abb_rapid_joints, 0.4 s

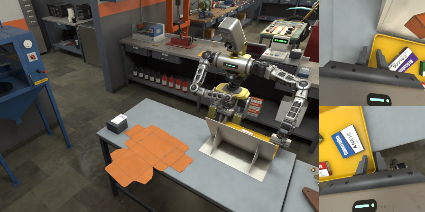R joints 47 0 -85 97 29 -99 91, 341 82 826, 31 -1 -95, -4 -100 0, 26. L joints 83 74 -116 81 92 -40 5, 457 494 825, 31 -1 -95, -4 -100 0, 26. Torso joints 445. Base. Camera 1676 500 1883, -66 -51 -56, -60 80 -3
T_ROB_R: MoveAbsJ [46.7,0.2,-84.6,96.7,28.9,-99.0,90.5], vmax, fine, tool0;
T_ROB_R: g_MoveTo 26.3;
T_ROB_L: MoveAbsJ [83.0,73.8,-115.9,80.7,91.5,-39.8,5.3], vmax, fine, tool0;
T_ROB_L: g_MoveTo 26.3;
Set_torso [445.2];
Set_base [0.0,0.0,0.0];

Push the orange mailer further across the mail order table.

T_ROB_R: MoveAbsJ [50.7,-1.1,-80.2,102.0,33.4,-106.9,91.1], vmax, fine, tool0;
T_ROB_L: MoveAbsJ [91.7,78.4,-115.0,86.2,89.8,-48.9,6.2], vmax, fine, tool0;
